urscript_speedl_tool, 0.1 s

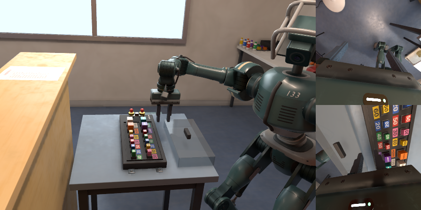R 54 498 977, 0 100 0, -99 0 -15, 31. L 486 359 492, 0 100 0, -54 0 84, 110. Base. Camera 620, 3 41 91, 100 -6 0

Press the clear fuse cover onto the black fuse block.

speedl(in_tool([0.033, -0.227, 0.012, 0.00, 0.00, 0.00]), a=5) # right
rq_move(184) # right
speedl(in_tool([0.000, 0.000, 0.000, 0.00, 0.00, 0.00]), a=5) # left
rq_move(0) # left
set_base([0.000, 0.000, 0.00])
